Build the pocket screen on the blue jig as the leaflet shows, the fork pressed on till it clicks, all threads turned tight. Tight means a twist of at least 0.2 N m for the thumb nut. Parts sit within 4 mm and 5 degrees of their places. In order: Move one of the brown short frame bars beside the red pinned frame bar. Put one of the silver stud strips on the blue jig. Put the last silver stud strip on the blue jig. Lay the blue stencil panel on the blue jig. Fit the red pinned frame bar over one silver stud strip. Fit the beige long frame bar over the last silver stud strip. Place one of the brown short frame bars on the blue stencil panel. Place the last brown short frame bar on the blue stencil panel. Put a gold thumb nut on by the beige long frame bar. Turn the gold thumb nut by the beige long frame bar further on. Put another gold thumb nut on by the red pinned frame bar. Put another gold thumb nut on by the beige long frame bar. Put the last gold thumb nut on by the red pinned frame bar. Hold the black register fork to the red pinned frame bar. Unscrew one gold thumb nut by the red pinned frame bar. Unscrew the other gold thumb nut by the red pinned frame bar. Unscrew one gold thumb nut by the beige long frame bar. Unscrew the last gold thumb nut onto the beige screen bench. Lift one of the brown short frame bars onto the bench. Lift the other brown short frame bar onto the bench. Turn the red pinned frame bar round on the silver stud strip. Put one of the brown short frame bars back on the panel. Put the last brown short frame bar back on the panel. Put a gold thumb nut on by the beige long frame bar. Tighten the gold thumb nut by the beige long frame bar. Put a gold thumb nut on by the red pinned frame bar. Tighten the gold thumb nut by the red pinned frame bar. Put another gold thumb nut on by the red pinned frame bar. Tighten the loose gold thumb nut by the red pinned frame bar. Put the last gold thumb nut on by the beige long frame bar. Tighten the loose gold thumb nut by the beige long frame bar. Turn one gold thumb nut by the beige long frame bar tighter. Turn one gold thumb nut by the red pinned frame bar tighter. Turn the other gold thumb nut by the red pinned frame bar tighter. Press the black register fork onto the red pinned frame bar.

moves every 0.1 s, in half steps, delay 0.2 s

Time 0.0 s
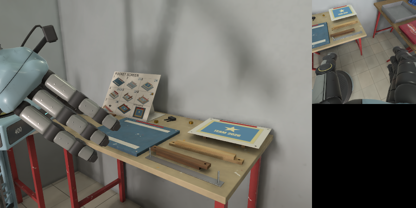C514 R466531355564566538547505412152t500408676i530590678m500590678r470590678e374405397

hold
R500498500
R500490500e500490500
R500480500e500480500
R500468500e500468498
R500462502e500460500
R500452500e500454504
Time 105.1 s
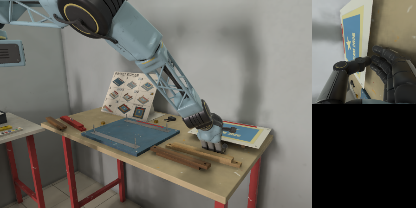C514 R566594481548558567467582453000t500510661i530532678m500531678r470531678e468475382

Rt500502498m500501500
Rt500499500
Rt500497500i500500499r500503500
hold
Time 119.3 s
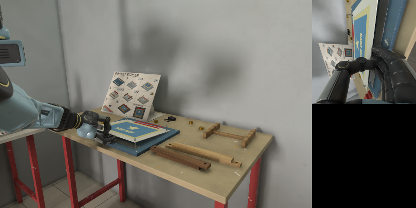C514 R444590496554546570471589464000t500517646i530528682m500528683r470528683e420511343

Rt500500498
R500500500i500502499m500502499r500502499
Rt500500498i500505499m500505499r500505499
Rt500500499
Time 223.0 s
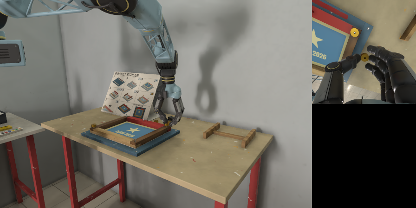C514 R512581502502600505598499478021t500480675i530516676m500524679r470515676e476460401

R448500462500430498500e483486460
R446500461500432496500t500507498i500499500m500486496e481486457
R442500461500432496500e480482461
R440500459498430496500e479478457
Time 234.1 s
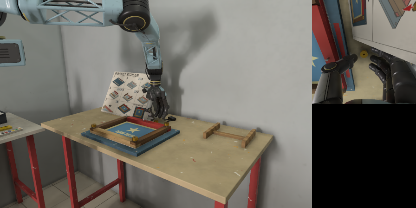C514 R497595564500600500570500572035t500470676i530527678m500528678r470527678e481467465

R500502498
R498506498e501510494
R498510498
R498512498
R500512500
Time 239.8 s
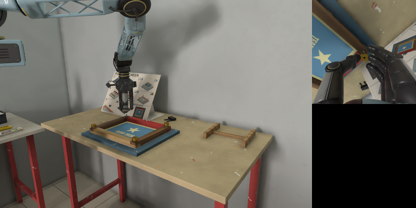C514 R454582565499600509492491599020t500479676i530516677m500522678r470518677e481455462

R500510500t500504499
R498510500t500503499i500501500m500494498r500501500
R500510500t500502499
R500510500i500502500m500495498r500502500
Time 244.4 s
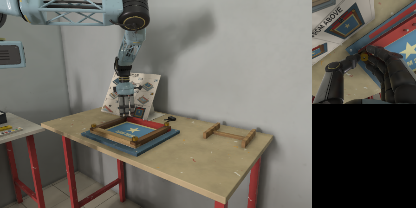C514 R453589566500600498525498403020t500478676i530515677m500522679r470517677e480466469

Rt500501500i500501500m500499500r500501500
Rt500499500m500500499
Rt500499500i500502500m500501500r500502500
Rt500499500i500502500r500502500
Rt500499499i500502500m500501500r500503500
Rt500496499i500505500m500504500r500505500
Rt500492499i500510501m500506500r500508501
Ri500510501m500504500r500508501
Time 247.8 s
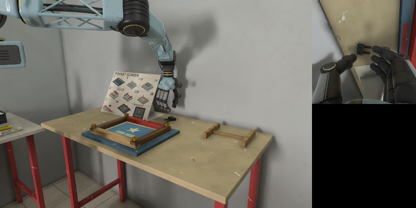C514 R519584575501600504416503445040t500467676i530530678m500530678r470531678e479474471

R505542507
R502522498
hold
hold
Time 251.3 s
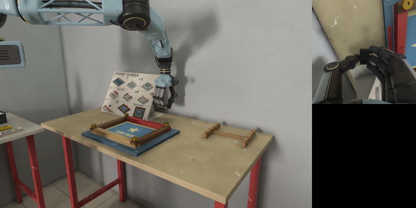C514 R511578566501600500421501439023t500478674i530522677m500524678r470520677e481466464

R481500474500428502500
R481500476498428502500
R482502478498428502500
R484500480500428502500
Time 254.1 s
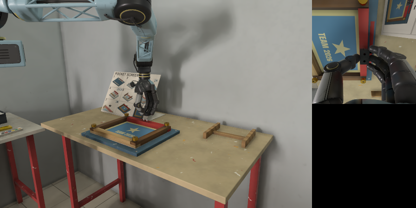C514 R483583544500600500564500576023t500478674i530522677m500524678r470520677e483464439

R500500500500500500500
hold
hold
R500502498500502498500
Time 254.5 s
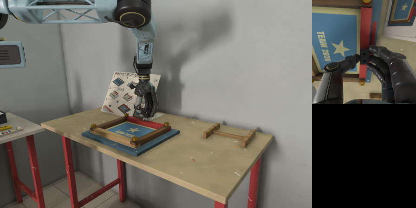C514 R482585544499600500562500578023t500478674i530522677m500524678r470520677e483466439

R500506496502504498500
R498508496502506498500
R498510498
R498510500500502498500
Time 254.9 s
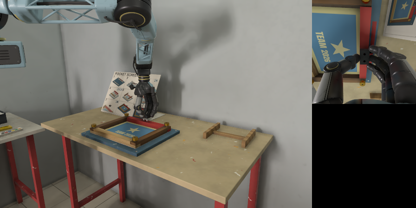C514 R483585544500600501564499577023t500478674i530522677m500524678r470520677e483466439

R500510500
R500508500
R500508500
R500510502
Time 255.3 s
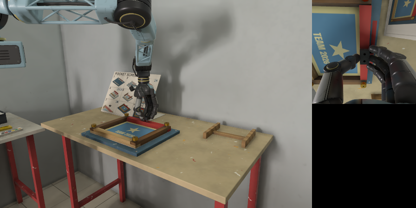C514 R482588543501600501565498576023t500478674i530522677m500524678r470520677e483467439

R500510500
R500510500
R500510500
R500510500
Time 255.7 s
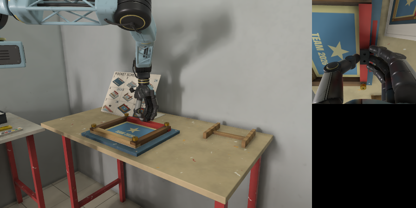C514 R482589543501600501565498576023t500478674i530522677m500524678r470520677e483468439

hold
hold
R500500500
hold
hold
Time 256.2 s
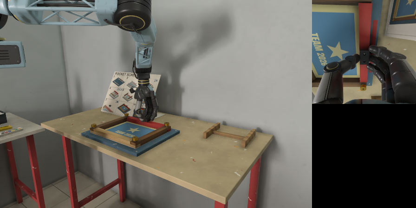C514 R483590544501600502565498576023t500477675i530522677m500524677r470520677e483468439

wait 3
R500506500
R500510500
R500512500
R500516500
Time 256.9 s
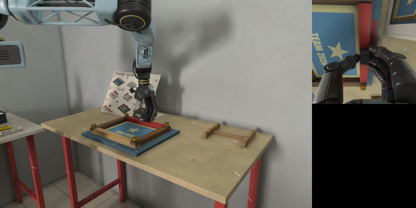C514 R483590544501600502565498576023t500477675i530522677m500524677r470520677e483468439

R500518498
R500520498
Rt500511497i500495499m500493499r500497499
hold
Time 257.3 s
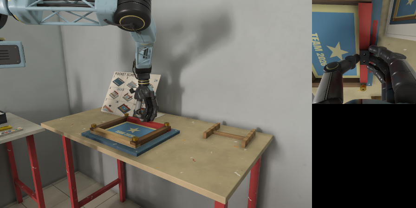C514 R483591544501600502565498576023t500478674i530522677m500524677r470520677e483469439

hold
R500520498
R500522500
R500524498
R500526498
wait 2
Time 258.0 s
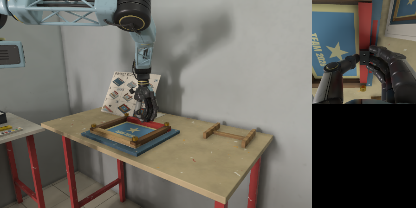C514 R482591544502600502564497576023t500477674i530521677m500523676r470519676e483469439

R500516498
R500508498
R500498498
R500490498
R500482500
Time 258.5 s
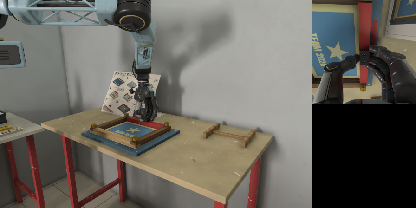C514 R482591544502600502564497576023t500477675i530522677m500523677r470519676e483468439

R500476500
R500476500
R500480500
R500488500
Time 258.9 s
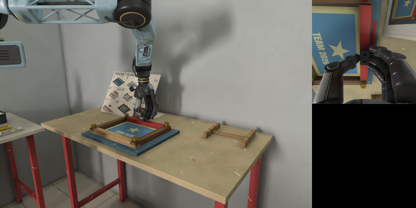C514 R482587543501600502565498576023t500478675i530522678m500524677r470520677e483466439

hold
hold
hold
R500502500e500510498
R498508502
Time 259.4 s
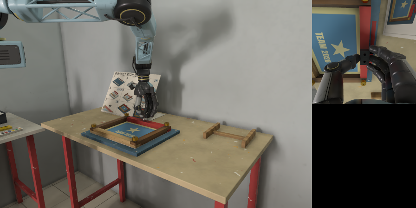C514 R482585543501600501565498576023t500478675i530522678m500524677r470520677e483464439

R498512500502500498500
R498510500
R500508500
R500508500
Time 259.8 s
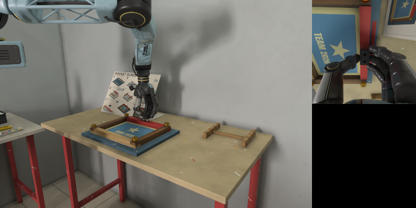C514 R482587544502600502565497576023t500478675i530522678m500524677r470520677e483466438

R500510500
R500510500
R500510500t500510496i500494498m500491498
R500510500
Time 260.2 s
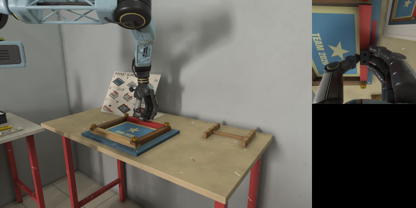C514 R482588544502600502565497576023t500478675i530522678m500524677r470520677e483467439

R500510500
R500512500
R498510500
hold
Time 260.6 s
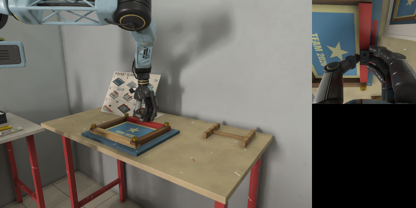C514 R482590544502600502565497576023t500478675i530522678m500524677r470520677e483468439

hold
R500508500
hold
R500512500
R500516500
R500518500
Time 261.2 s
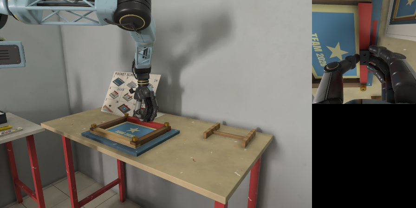C514 R482590544502600503565497576023t500478675i530522678m500524677r470519677e483468439

R500520500
Rm500493499
hold
hold
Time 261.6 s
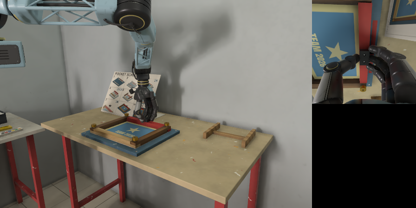C514 R482591544502600503565496576023t500477674i530521677m500523677r470519676e483468439

R500520500
R500524500
R500526500
hold
R500526500
hold
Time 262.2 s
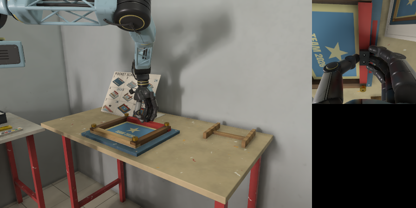C514 R482591544503600503564496576022t500477674i530521677m500523676r470519676e483469439

hold
R500528498t500519493i500492498m500490498r500494499
R500530498t500526489i500487496m500486497r500490498
R500532498t500527488m500485496r500490497
R500534498
R500536498
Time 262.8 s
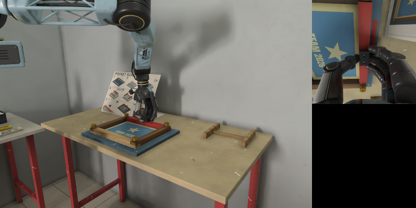C514 R482592544503600503564495577022t500477674i530520677m500522676r470519675e483469440

R500538498
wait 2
R500528498
R500518498e500516502
R500506498e500510500
R500494498e503504494
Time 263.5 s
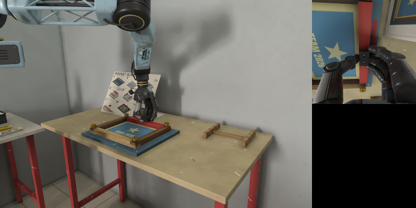C514 R482592544504600503564495577022t500478674i530520677m500522676r470519675e483468440

R500484500
R500474500
R500474500t500525489i500486495m500483495r500489497
R500476500
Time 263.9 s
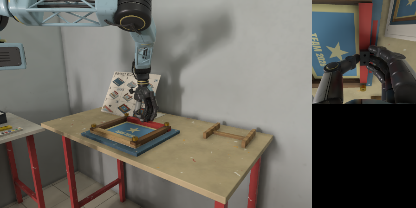C514 R482590544502600503564497576022t500479674i530521678m500524677r470519676e483468439

R500486500
hold
hold
hold
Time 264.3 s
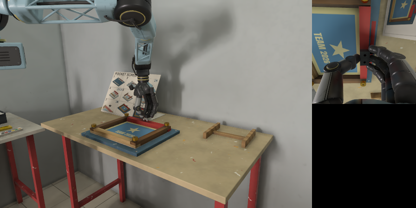C514 R482585544502600502565497576022t500479674i530521678m500524678r470519677e483465438

R507484505
R518470514
R548474534
R575490549500500498500
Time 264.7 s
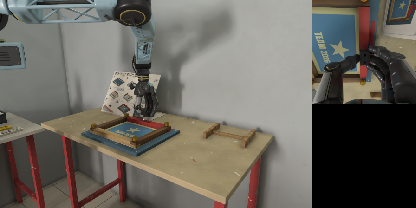C514 R483584544502600502565497576022t500479674i530521678m500524678r470519677e483465438

R592504561502500496500e500526550
R590514561503500494500
R571536547r500488495
R549554532503500494500
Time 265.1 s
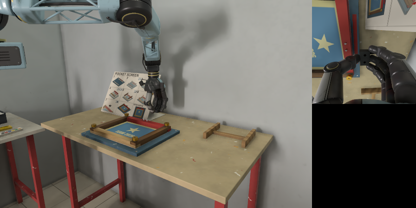C514 R498582555503600503565496576022t500479674i530521678m500524678r470519677e483465446

R524564517
R509560505
R500554500
R500546498
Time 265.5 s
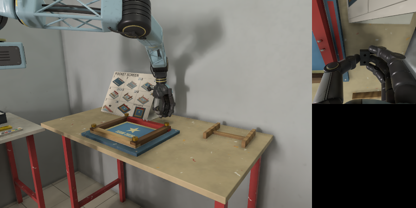C514 R507592561505600504565494576022t500479674i530521678m500524678r470519676e482473455

R500526500
hold
hold
hold
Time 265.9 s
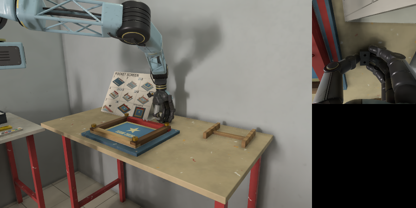C514 R507600561505600504565493576022t500479674i530521678m500524678r470519676e481479456

hold
R500502498
R498506498
R498510500
R500508500
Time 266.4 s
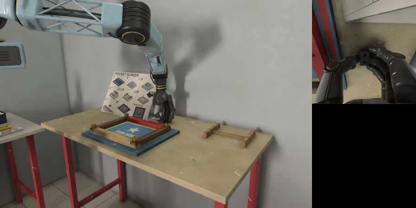C514 R507600560506600504564493576022t500479674i530521678m500524678r470519676e481479456

R500500500
hold
hold
hold
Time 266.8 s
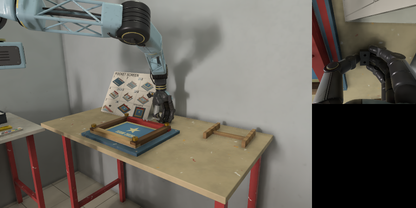C514 R507600560505600504564493576022t500479674i530521678m500524678r470519676e481479456

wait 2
Rt500517493i500490496m500487496r500492497
Rt500505498i500497499m500496499r500498499
Rt500499500i500501500m500501500r500501500
hold
Rt500499500i500501500m500501500r500501500
Rm500501500
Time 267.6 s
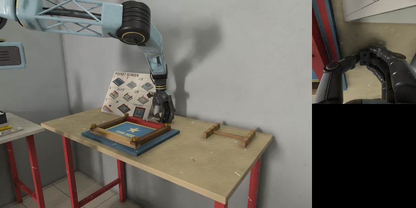C514 R507600560505600504565493576024t500477674i530523678m500525678r470520677e481479456

Rt500497500i500503500m500503500r500503500
Rt500492501i500507500m500506500r500508500
Rt500489501i500508499m500507500r500511500
Rt500488502i500505500m500505500r500508501
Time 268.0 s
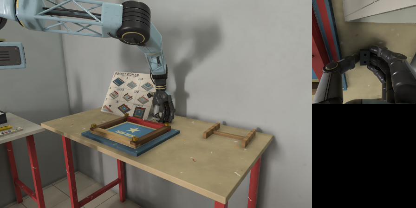C514 R507600560505600504565493576027t500476674i530525678m500527678r470522677e481479456

Rt500489502i500502500m500501500r500504501
Rt500490502m500499500r500500501
Rt500492502m500498500
Rt500493502
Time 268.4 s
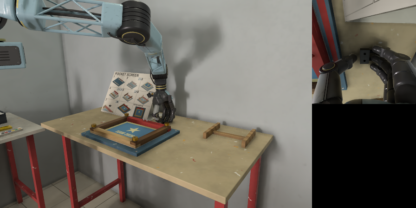C514 R507600560505600504565493576042t500467675i530531678m500532678r470531678e481479456

hold
Rt500495502
Rt500496502
Rt500495501
R498492498t500502500i500497500m500497500r500497500
R498472498t500505500i500496500
R501450494502512498500
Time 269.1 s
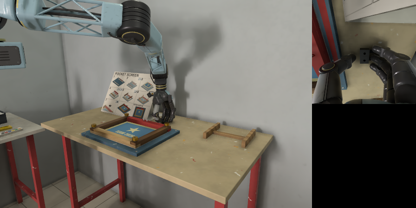C514 R507600560505600504565494576043t500464676i530531678m500530678r470530678e481479457

R501436488502532500500t500506499
R502444484504554500500t500507498i500497499m500496499r500496499
R502460482508570501500t500502499i500499500m500499500r500499500e504476466
R502476480508580501500t500505499i500498500m500498500r500498500
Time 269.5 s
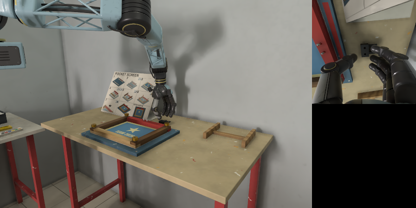C514 R507590559506600504575492566035t500469676i530527678m500528678r470527678e482472453

R501482478510582503500t500499501i500501501m500501501r500501501
R500484480510580501500
R501488478510580501500r500501500e502492468
R500490480510580501500e501496472
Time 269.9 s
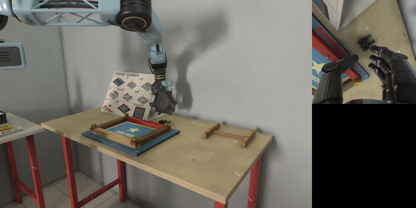C514 R508584554509599507599491509032t500472675i530527678m500527678r470526678e483467446

R501494478512582503500e502504468
R500494480512582503500
R501498478512582503500
R502496480512582503500
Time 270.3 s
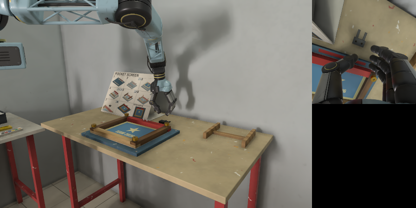C514 R508583550511599509591493460033t500471676i530527678m500527678r470527678e483466441

R502498480514584504500
R500498480513584506500
R501500478513584506500
R500500480513586508500e495558455
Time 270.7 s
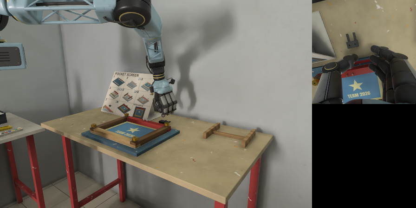C514 R508582546514599510554501416033t500471676i530527678m500527678r470527678e483466436

R500502482513586508500e493566453
R503504478513588510500e494548465
R504500480511588507500e495520473
R500502480511588509500e495526475
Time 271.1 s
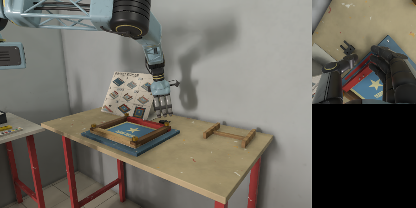C514 R508582542514598511496512401033t500471676i530527678m500527678r470527678e482474428

R500500480511586509500e495524477
R503498478511586511500e494526479
R500500482511586511500e493530477
R500500480509588511500e493526477
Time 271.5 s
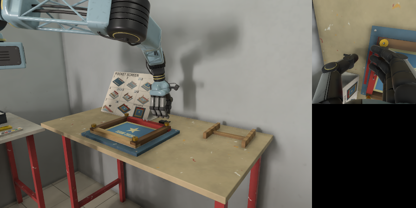C514 R509582538514598510439517423033t500471676i530527678m500527678r470527678e481479422

R502500480509588511500e494524483
R500502480507588511500e494524485
R502500480507586513500e492528483
R503500478505586513500e492528485
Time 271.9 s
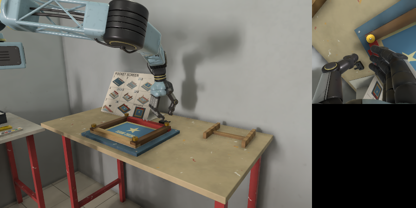C514 R509582534512599509404514474033t500471676i530527678m500527678r470527678e480484418

R503500478505588513500e492528485
R503500478503588510500e493524489
R503500476501586510500e493522489
R503500476501582510500e493522489
